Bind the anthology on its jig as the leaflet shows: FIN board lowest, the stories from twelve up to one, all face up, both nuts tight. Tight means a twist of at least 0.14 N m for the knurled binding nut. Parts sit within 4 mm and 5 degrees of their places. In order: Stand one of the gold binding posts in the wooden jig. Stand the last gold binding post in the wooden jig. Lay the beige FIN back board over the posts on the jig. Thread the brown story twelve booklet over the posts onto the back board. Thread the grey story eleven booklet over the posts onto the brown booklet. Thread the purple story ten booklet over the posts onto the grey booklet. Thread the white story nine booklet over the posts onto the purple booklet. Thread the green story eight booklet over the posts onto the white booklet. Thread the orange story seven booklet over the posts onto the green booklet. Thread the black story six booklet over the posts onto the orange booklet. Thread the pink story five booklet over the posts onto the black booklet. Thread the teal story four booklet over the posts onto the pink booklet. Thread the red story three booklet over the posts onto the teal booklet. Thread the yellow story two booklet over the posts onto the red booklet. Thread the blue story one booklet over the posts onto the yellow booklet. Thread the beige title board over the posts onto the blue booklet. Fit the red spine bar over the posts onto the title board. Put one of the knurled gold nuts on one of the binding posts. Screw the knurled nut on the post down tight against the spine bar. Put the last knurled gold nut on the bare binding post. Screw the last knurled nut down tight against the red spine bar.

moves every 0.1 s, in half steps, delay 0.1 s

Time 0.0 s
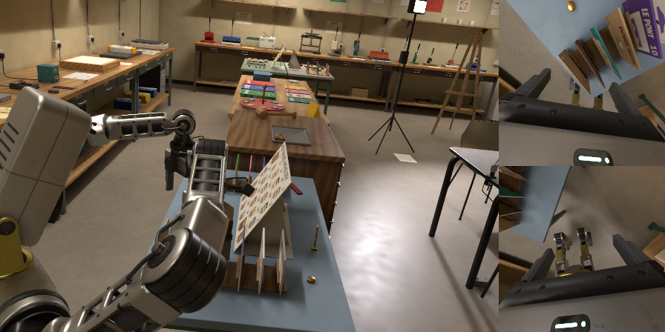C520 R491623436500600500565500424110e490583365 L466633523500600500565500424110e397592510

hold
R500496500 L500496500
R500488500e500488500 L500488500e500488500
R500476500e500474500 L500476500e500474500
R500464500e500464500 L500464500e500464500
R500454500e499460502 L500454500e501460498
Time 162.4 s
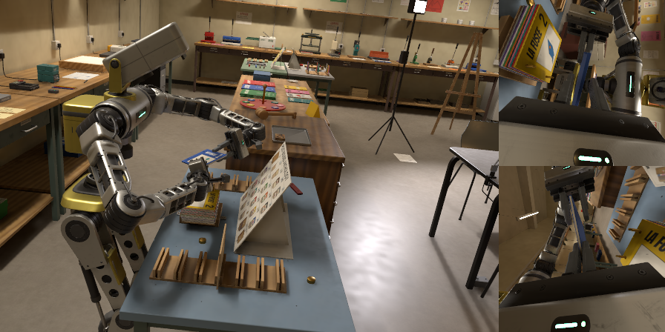C520 R476636604501499600538593501004e437630488 L484633617432529433461408499031e466610700

L506498506
L521492520
R498502496502504502500 L532486530
R495508484501512508500 L534486533
R492514469503522514500 L528488526
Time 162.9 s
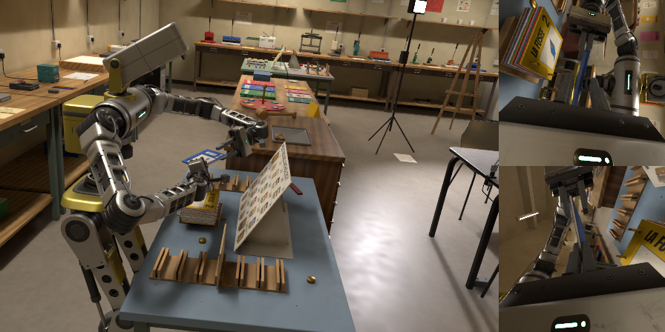C520 R476636604502498600537593501004e436630488 L488631621432529433461408499030e467609699

R487520457507530519500 L513492513
R484526449510538523500e408508471
R482528447510540525500
R484530451506536525500
R485530455506532523500e410508495 L500502500
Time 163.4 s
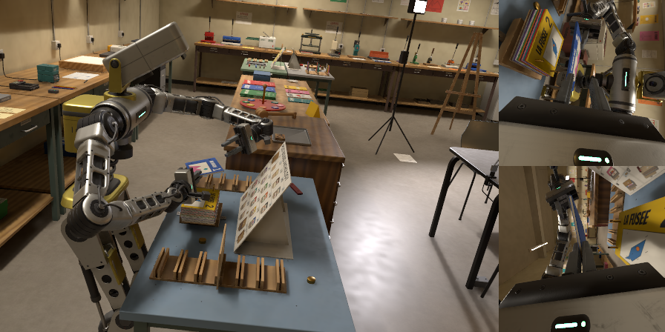C520 R472642592533496594519598498004e415632481 L491629625432529433461408499030e467608699

R487530455507530521500e412508502
R489536463505526516500e421512510
R492544475503518510500
R495540488504510506500
R498528496
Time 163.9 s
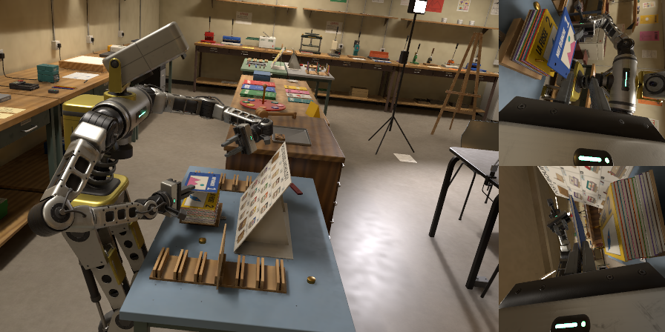C520 R469652581556500583501600499004e393634482 L491629625432529433461408499030e467608699

R500514500500500500500
hold
hold
hold
hold
R500504500 L495502486494490498500
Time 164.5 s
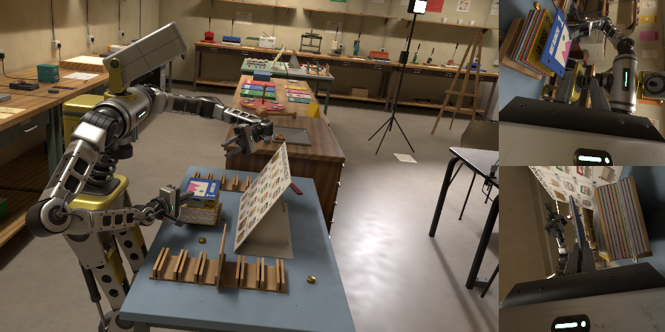C520 R469656580557500582500600500004e392636483 L492629625432529433461408499030e467608698

R500508500 L488506467484478495500
R500510500 L480512442473462490500
R500510500500498500500 L474516420463446483500
R500512500 L470516414459438481500
R500512500 L472514420461440483500
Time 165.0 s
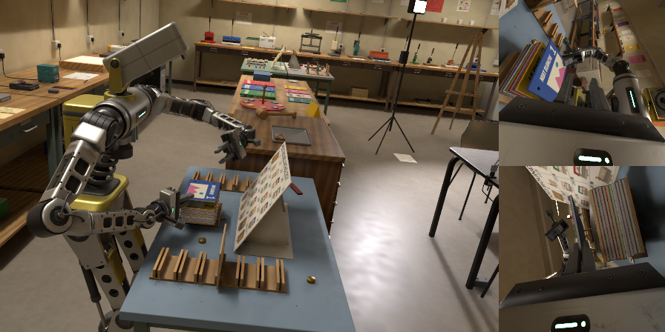C520 R469658580556500583500600500004e393636483 L486632610460516410452413506030e458614707

R500508500 L478510440469454488500
L487508463481470491500
L495506484490484495500
hold
L500500500500500500500
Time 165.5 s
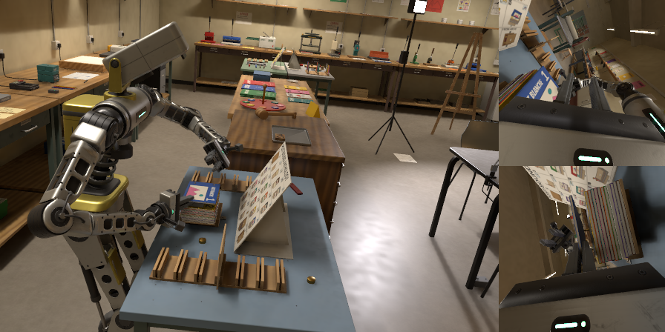C520 R469660580556500583500600500004e393637483 L482635598491499400442419507030e447625712

hold
hold
R500500500498500500500
R500498500494500500500
R500496502488500499500
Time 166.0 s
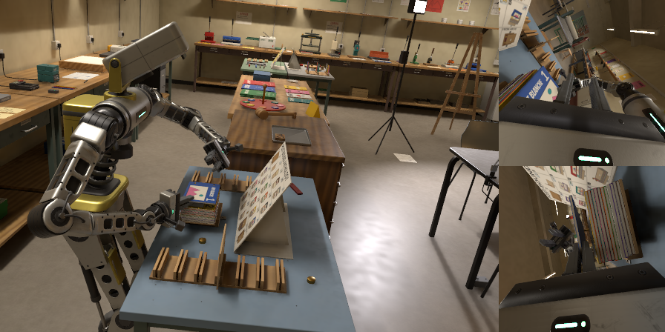C520 R469660580556502583500600498004e393636483 L482634598490499400442419507030e447625712

R500496502486500501500
R502496502488500501500
R502498500492500499500
R500500500496500500500
hold
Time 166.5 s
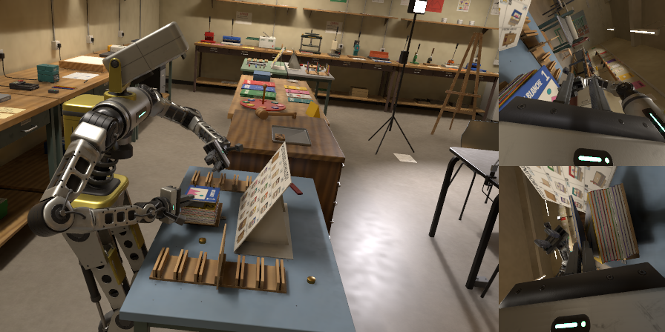C520 R469659580557510582499599488004e394634482 L482634598490499400442419507030e447625712

hold
hold
R500498500500500500518
hold
hold
hold
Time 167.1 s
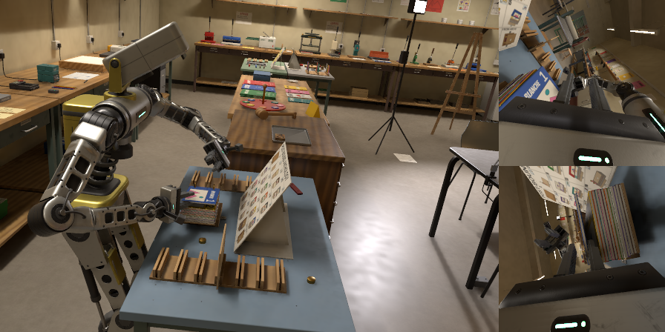C520 R469659581556511582499599487022e394634481 L482634598490499400442419507030e447625712

R498502494
R495502486
R490500473
R485500463
R487486461498498498500
R494464466496496496500
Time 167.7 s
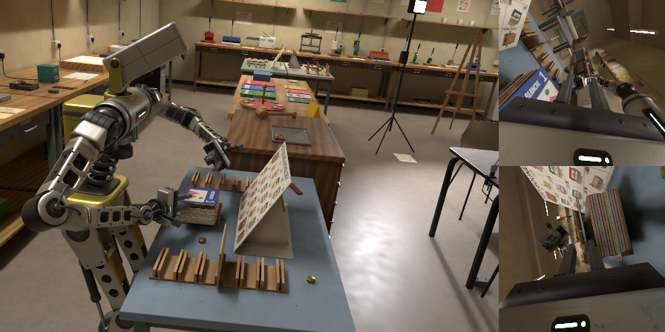C520 R467659575556511582499599487022e392628479 L482634598490499400442419507030e447625712

R504456466487484491500
R517462463471468482500e563394464
R527472458464460477500e554410478
R527488460465462479500
R523502466467464482500
